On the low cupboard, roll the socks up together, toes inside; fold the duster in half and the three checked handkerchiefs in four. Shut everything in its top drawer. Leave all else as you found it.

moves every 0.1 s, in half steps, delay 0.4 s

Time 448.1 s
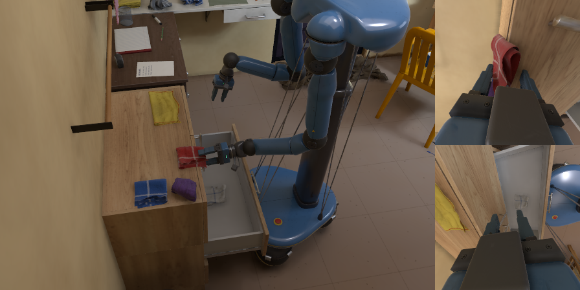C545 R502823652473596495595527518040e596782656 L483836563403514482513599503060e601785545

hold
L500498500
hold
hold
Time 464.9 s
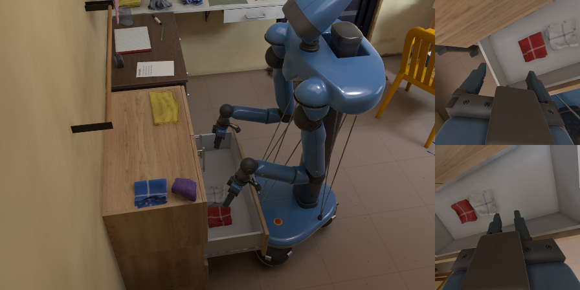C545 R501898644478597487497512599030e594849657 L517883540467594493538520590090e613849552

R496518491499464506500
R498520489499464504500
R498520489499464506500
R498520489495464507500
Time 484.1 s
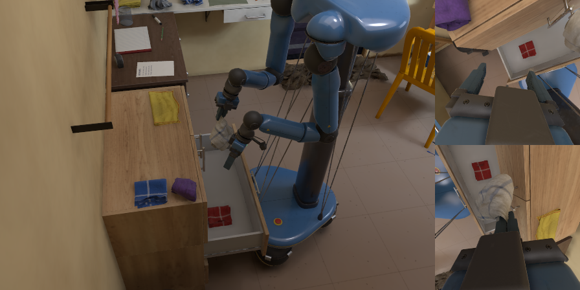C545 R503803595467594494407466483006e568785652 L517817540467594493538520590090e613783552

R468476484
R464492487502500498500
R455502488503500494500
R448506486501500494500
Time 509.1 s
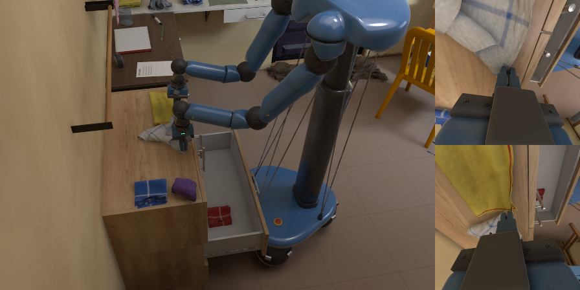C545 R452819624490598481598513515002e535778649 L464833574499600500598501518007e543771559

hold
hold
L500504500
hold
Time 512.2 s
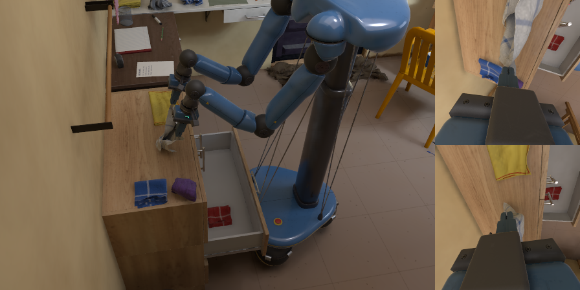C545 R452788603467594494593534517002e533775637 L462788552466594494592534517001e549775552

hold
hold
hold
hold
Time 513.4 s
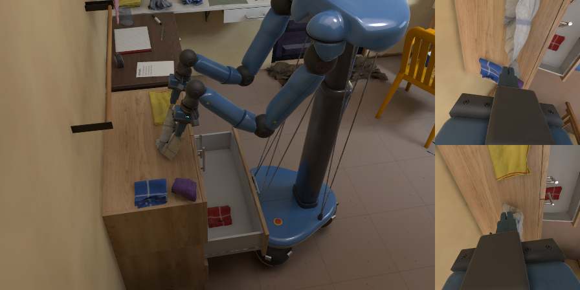C545 R452788603467594494592534517002e533775637 L462788552466594494592534517001e549775552

R505474495499500508500 L503472494499500506500
R508448491497500514500 L508446489497500514500
R514442490497500516500 L514440488497500516500
R520448493497502516500 L518446491497500516500
R521456496497502514500 L520454493497500514500
R524460500498500512500 L523460498498500512500
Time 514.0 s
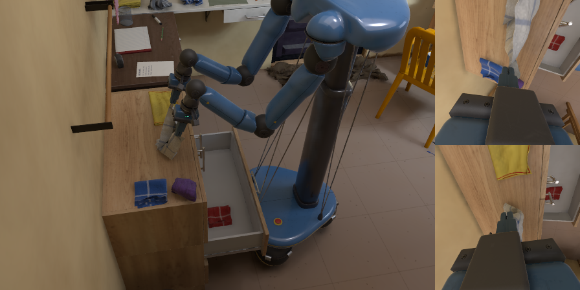C545 R452786603464593493592536517002e533775637 L462786551465593493592536517001e549775552

R530464503498500510500 L530464501498500512500
R538468505498500510500 L538466503498500512500
R544472506496500511500 L544472504497500514500
R548478507496500513500 L548478507499500514500
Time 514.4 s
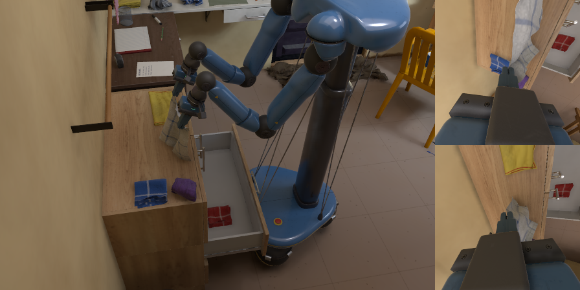C545 R455775601455589492587546516002e535775635 L465775549455589492587546516001e551776551

R546486506496500511500 L545486508500500512500
R541494508497500508500 L541494508501500508500
R539502507497500506500 L539502507501500506500
R537506507497500504500 L537506507
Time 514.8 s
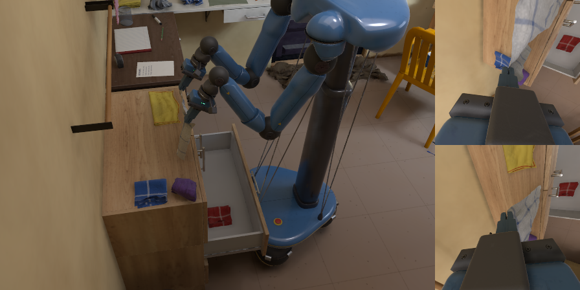C545 R464767602447584490583554515002e540778636 L473767549446583490582555515001e557779552

R539510507 L539510507
R537514507 L537512507500500498500
R524510504 L524508504
hold
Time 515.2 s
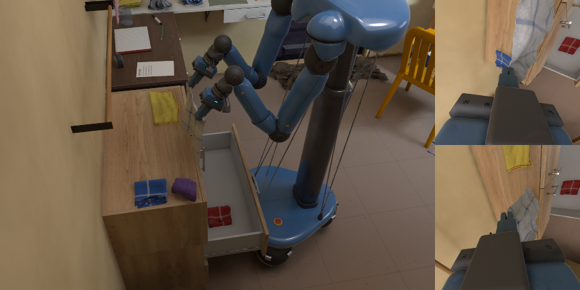C545 R473766604441580487579561513002e549781640 L483765551440579491578561516001e567782552

hold
hold
hold
L502500500
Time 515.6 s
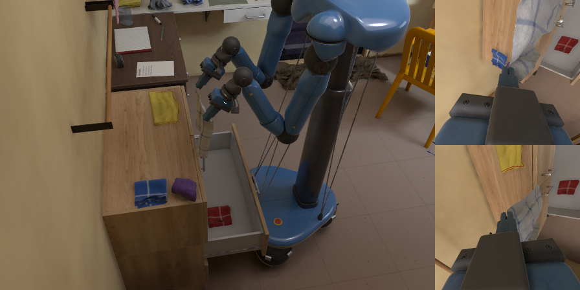C545 R480768605440579487578561512002e556783644 L490767552440579491578561516001e574784552

hold
hold
hold
hold
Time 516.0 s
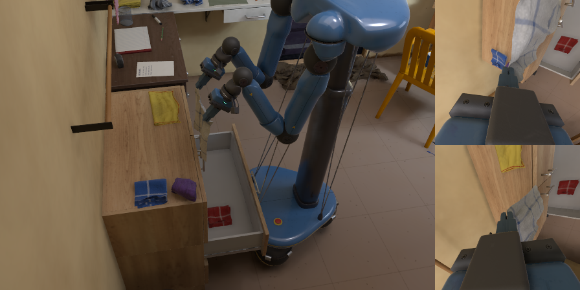C545 R480768605440579487578561513002e556783644 L490768552440580491578561516001e574784552

hold
hold
hold
hold
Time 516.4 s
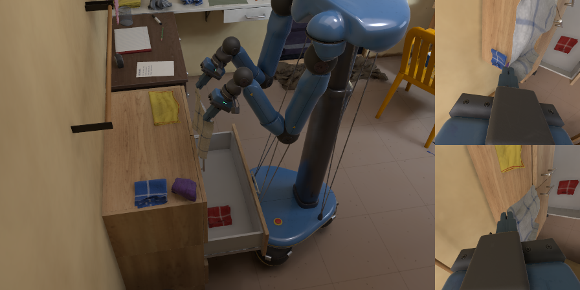C545 R481768605440579487578561513002e556783644 L490768552440580491578561516001e574784552

hold
hold
hold
hold
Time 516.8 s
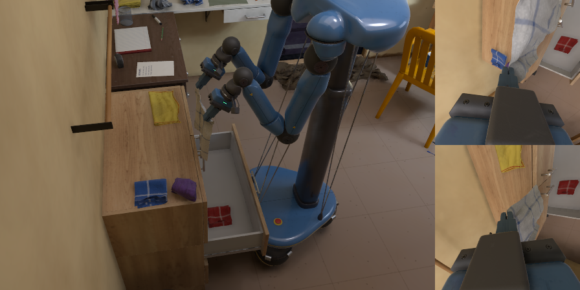C545 R481768605440579487578561513002e556783644 L490768552440580491578561516001e574784552

hold
hold
hold
hold
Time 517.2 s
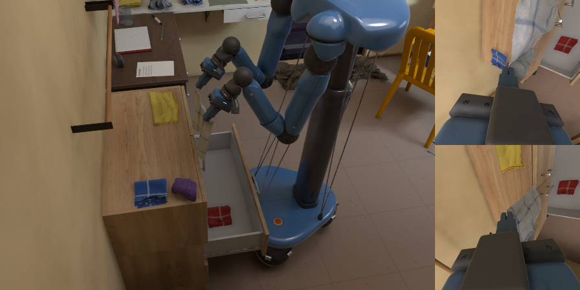C545 R481768605440579487578561513002e556783644 L490768552440580491578561516001e574784552

hold
hold
hold
hold
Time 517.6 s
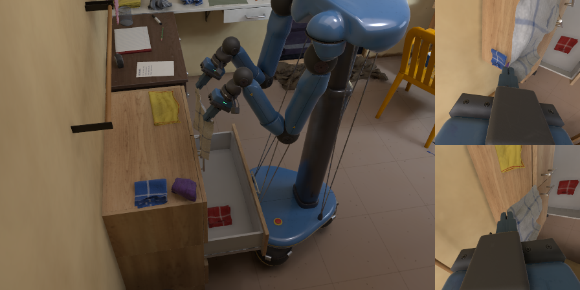C545 R481768605440579487578561513002e556783644 L490768552440580491578561516001e574784552

hold
hold
hold
hold
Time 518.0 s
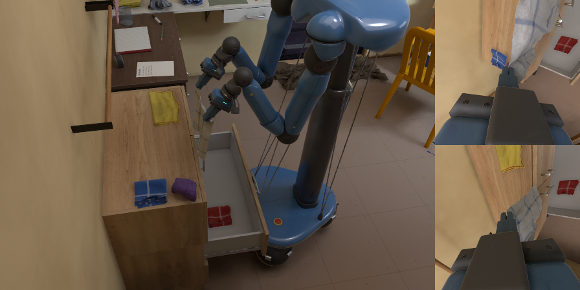C545 R481768605440579487578561513002e556783644 L490768552440580491578561516001e574784552

hold
hold
hold
R513506504503500496500 L514512503499500496500
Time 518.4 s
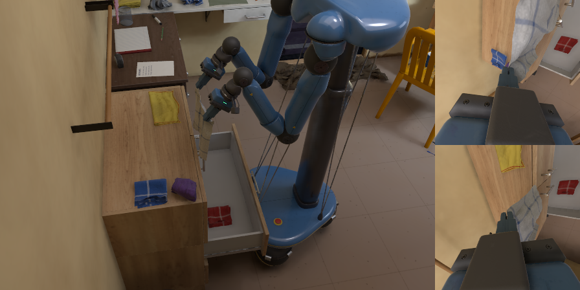C545 R481768605440579487578561513002e556783644 L490768552440580491578561516001e574784552

R527514507503500492500 L528524503499500492500
R529518507503500492500 L532528504499500492500
R525522507503500494500 L528530503499500492500
R521528506503500492500 L522536502499500492500
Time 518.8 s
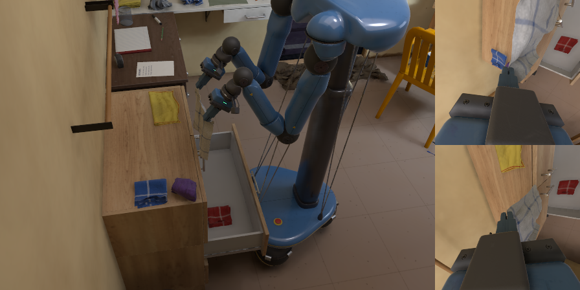C545 R481768605440579487578561513002e556783644 L490768552440580491578561516001e574784552

R516534503504500489500 L516540503499500492500
R512540502504500489500 L512542502501500492500
R510542502502500490500 L510540502501500492500
R506534501501500492500 L504532501501500492500
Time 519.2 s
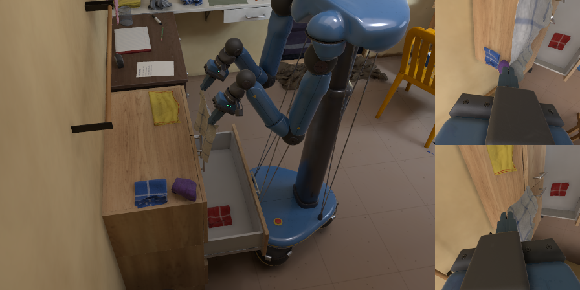C545 R486772607444582489581557514002e559784646 L496774553445583490582556515001e581785551

R498526502501500492500 L498524500501500492500
R484516497501500492500 L484516497501500492500
R469512494501500492500 L469512494501500492500
R459510492501500492500 L459510490501500492500
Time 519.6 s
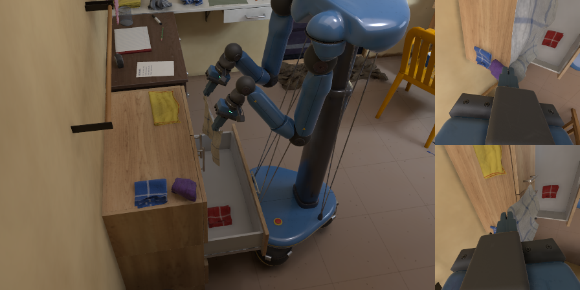C545 R489779607450586491585550515002e563785649 L499782554450586491585551516001e587785550

R455510492501500492500 L455510492501500492500
R459512492501500492500 L457510492501500492500
R463514493501500492500 L463512493501500492500
R465514494501500492500 L465516494501500492500
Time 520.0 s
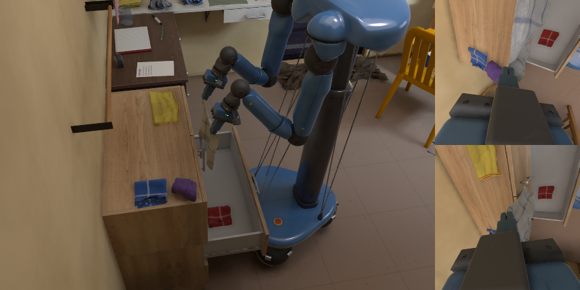C545 R486785607456590492588544516002e560784647 L496787553456589492588545516001e583785551

R465516494501500492500 L465518494502500490500
R465520494501500492500 L465518494502500490500
R465522494502500490500 L465520494501500492500
R465522494502500490500 L465522494501500492500
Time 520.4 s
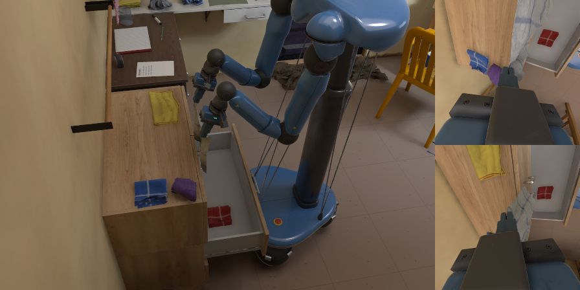C545 R476788605462592493591538516002e552782643 L486790551462592493591539517001e573784551

R465520494501500492500 L465522494502500490500
R467520494501500492500 L467520494501500492500
R467520494501500492500 L467520494501500492500
R467520494501500494500 L467520494501500492500
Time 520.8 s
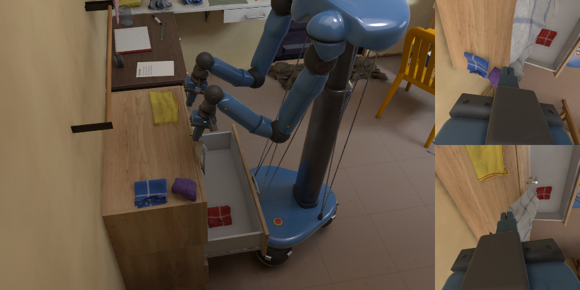C545 R470792604468594494593533517002e545780640 L479794550468594494593533517001e564782551

R469520494501500494500 L467518494501500494500
R469520494501500494500 L469520492501500494500
R469520494501500494500 L471520493501500494500
R470520495501500494500 L470520495501500496500
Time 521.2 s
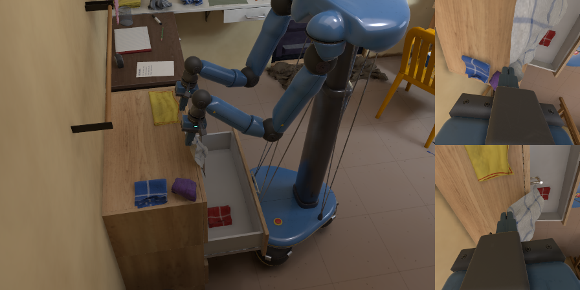C545 R462796602475597496595526517002e538777638 L472799549474596495595526517001e556779550

R470518495501500494500 L470520495501500496500
R470518495501500496500 L472520495501500494500
R474520495501500496500 L472516495501500494500
R484512497 L484510497
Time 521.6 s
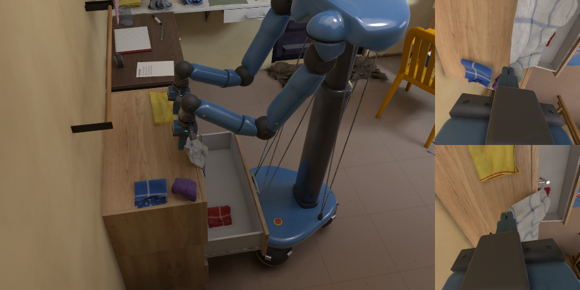C545 R453802601480598497596520517002e532774636 L463804547480598496596520518001e549776550

hold
R502498502500500500500
hold
hold
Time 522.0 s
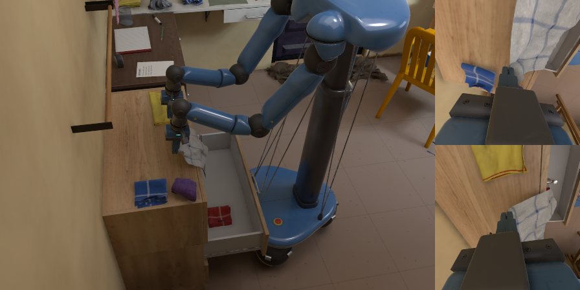C545 R447806599484599497597516518002e526770634 L457808546484599497597516518001e543772549

hold
hold
hold
hold
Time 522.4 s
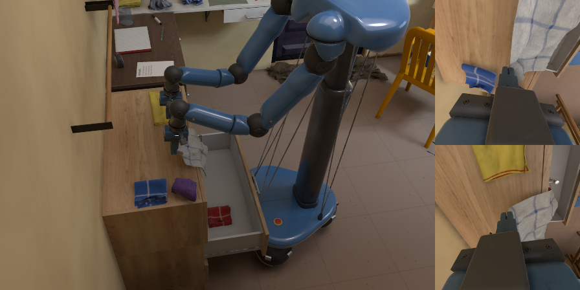C545 R447807600485599498597515518002e525770634 L456809546484599497597516518001e543772549

R490506498500500498500 L488508498500500498500
R476516496501500496500 L476516496501500496500
R470518495499500496500 L470518495501500494500
R471518493499500496500 L472518495501500494500
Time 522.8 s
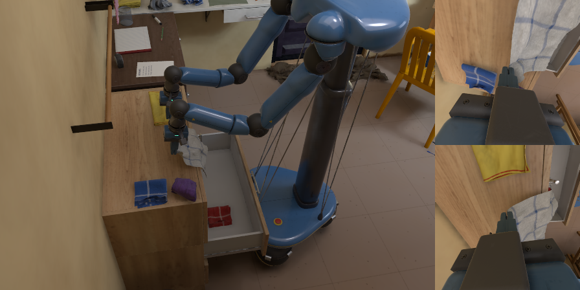C545 R446807600485599498597515518002e525770634 L456809546484599497597516518001e543772549

R473516493501498496500 L474516495501500496500
R476512496501498496500 L474512495501500496500
R476510496501500496500 L474512495
R474512495 L474512495500500498500
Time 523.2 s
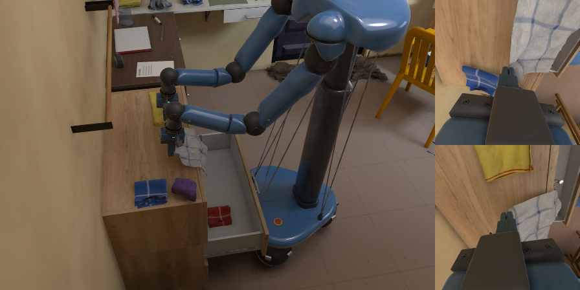C545 R443809599487599498598513518002e521767633 L453811545487599497597514518001e538769548

R474512495500500498500 L476512496501500496500
R474512495500500498500 L474510495
R474510495500500498500 L474510495500500498500
R478508496500500498500 L478508496
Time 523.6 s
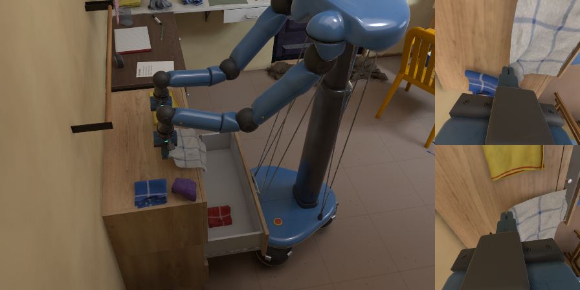C545 R436813598491600498598509518002e515761631 L446815544490600498598510518001e531764548

R486502497 L486504497500498498500
hold
hold
R502500500
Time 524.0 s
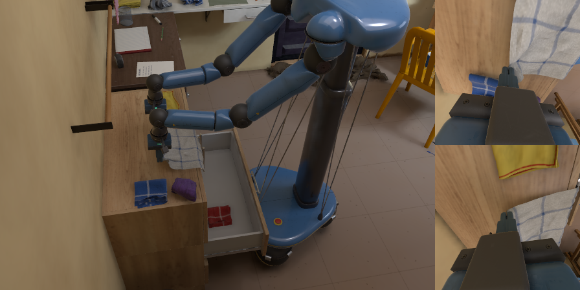C545 R431816597492600498598508518002e509755629 L441818543493600498598508518001e525757547

hold
hold
hold
hold
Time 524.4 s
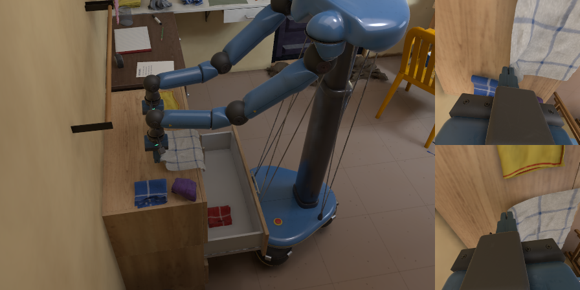C545 R429816596493600498598507518002e506752628 L439819543494600499598506519001e522754547

hold
R490500498500500502500 L490500498501502504500
R478502498499500506500 L478500496501502506500
R472504497499500506500 L473502493499500508500
R474502495499500506500 L476500496499500508500
R492492499499500506500 L492490499499500506500
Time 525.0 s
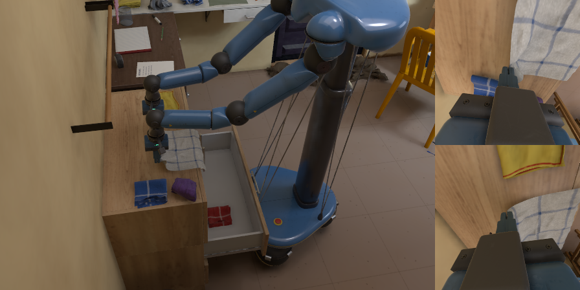C545 R429817596493600498598507518002e507752628 L439819543494600498598506519001e522754547

R512484502499500506500 L512478502499500506500
R524482504499500506500 L524474504499500506500
R528480505499500506500 L528476505499500506500
R528482505499500504500 L528478505499500504500
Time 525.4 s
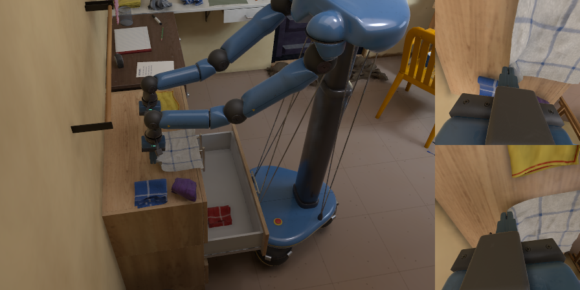C545 R424817595489599498598511518002e503748627 L434819542488599498598512518001e520752546

R526488505499500504500 L526482505499500504500
R526490505501500508500 L526482505499500508500
R528490505500500512500 L530482505498500512500
R531488506497500514500 L535482506498500512500
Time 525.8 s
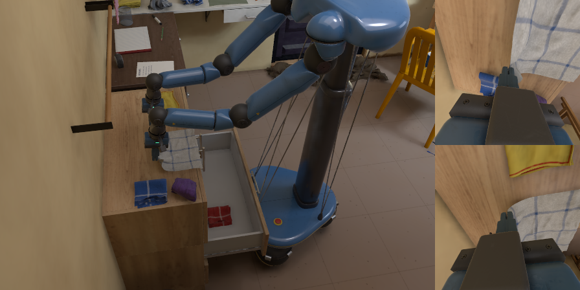C545 R427814596485599497597516518002e510756629 L437814542484599498597516518001e527759547

R535488506497500514500 L539482507498500512500
R535490506498500512500 L539484507497500514500
R535494506498500512500 L537488507497500514500
R533498508497500514500 L536496504497500514500
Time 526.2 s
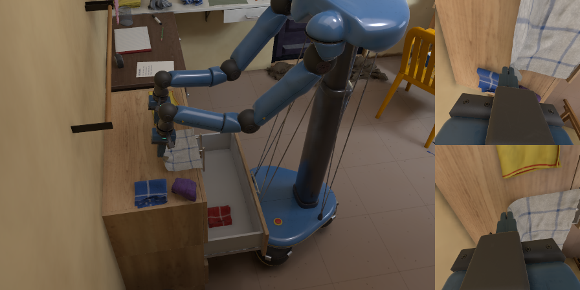C545 R433811597478598496596522518002e518765632 L443810543478597496596523518001e535767548

R531502508497500514500 L536502504497500514500
R533506506497500514500 L537506507497500514500
R535512506497500514500 L537510507497500514500
R533516506497500516500 L535516506497500514500
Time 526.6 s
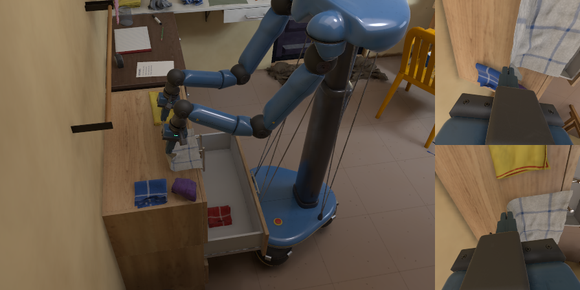C545 R440809598470595494594531518002e529773636 L451807545469595495593532517001e547774549

R531518506497500516500 L533520506497500514500
R530520505497500514500 L531520506497500516500
R528518505497500514500 L530520505497500516500
R526518505498500512500 L530520505498500512500
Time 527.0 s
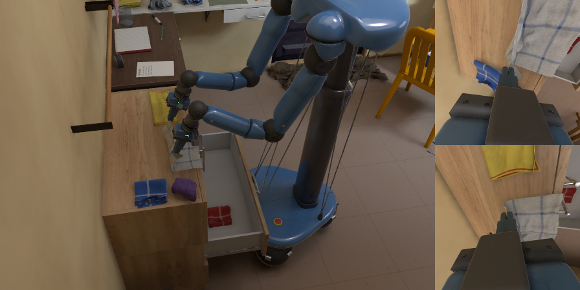C545 R448810600459591492589542517002e541779640 L460808546458590493589543516001e560780550

R524518504498500510500 L528518505498500510500
R522516504499500508500 L524518504499500508500
R522518504499502508500 L522522504499500508500
R520518504498500510500 L520522504498500510500
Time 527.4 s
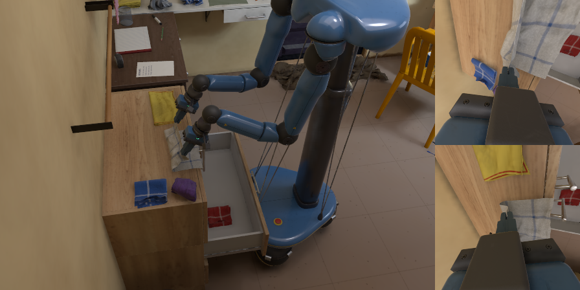C545 R455814601449585490584552516002e553783645 L467812547448585491583553515001e575784550

R516516503499500508500 L518520503499500508500
R510508502499500504500 L512512502499500504500
R504504501500500502500
hold
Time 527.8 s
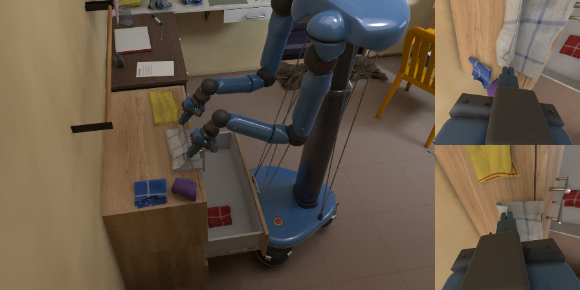C545 R460818602443581490580558515002e561785649 L473817548442581490580559515001e585785550

R498500500
hold
L500500500
hold
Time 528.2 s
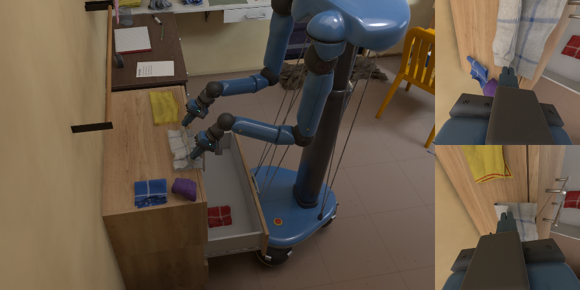C545 R463821603440579489578561514002e565785652 L475820549439579490577562514001e590785550

R502500500 L502500500
R508508503500500502500 L508508503499500504500
R513514504499500504500 L515518507497500506500
R517516505499500506500 L519520508497500506500
R517514507499500506500 L519518506
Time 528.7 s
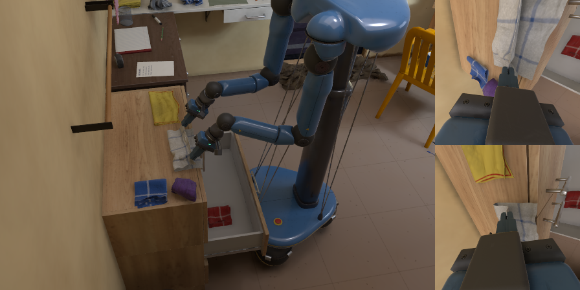C545 R462821602440579489578561514002e565785652 L475820549439579490577562514001e589785550

R515512507499500506500 L519516506499500504500
R513514504 L517516507499500504500
R513512504500500502500 L515514507499500504500
R515512505500500502500 L513514504
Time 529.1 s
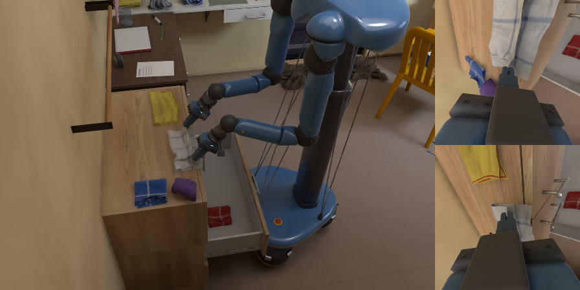C545 R464823603438578489576563514002e568785654 L477822550437577489576564513001e594785549

R513510504499500504500 L514512503500500502500
R511508504500500502516 L513510504500500502517
R508504501 L509506504
R502500500
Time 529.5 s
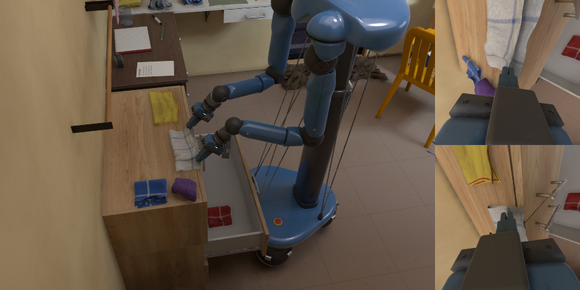C545 R468826605435575488574566514002e572785656 L481826551435575488574566513001e599785549

R500500500
hold
hold
hold
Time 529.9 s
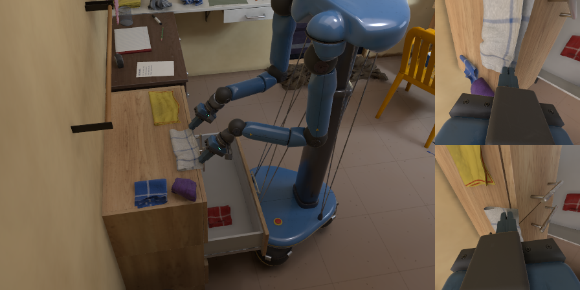C545 R470828605434574488573567513002e575785658 L484829552434574488573567513001e602785548

hold
hold
hold
hold
R506498501 L506498501
